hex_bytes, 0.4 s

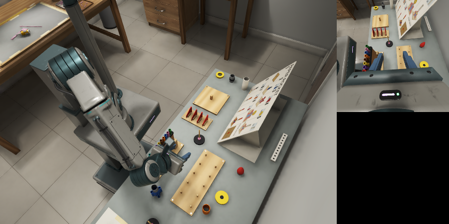R -40 779 367, 43 67 60, 81 0 -58, 56. Base. Camera 1785, -9 81 57, 99 11 0

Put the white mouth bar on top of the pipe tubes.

8FBC6B9298167FC8037DA800800800
